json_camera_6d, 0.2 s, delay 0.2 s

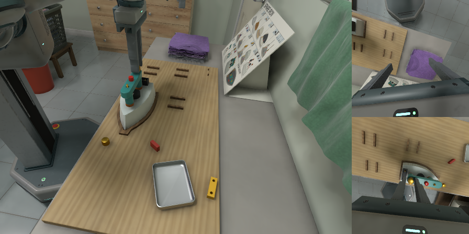R -120 -160 589, -6 73 68, -10 67 -73, 29. L 5 -483 791, -7 73 68, -28 -67 69, 128. Base. Camera 448, 6 -73 -68
{"right": {"position": [-0.120, -0.160, 0.589], "rotation": [0.993, 0.112, -0.030, -0.098, 0.674, -0.732], "gripper": 0.029}, "left": {"position": [0.005, -0.483, 0.791], "rotation": [-0.959, 0.142, -0.246, -0.276, -0.669, 0.690], "gripper": 0.128}, "base": [0.000, 0.000, 0.000]}

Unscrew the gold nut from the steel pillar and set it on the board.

{"right": {"position": [-0.120, -0.159, 0.588], "rotation": [0.371, 0.651, -0.663, -0.927, 0.209, -0.313], "gripper": 0.029}, "left": {"position": [0.005, -0.483, 0.791], "rotation": [-0.959, 0.143, -0.245, -0.276, -0.668, 0.691], "gripper": 0.128}, "base": [0.000, 0.000, 0.000]}
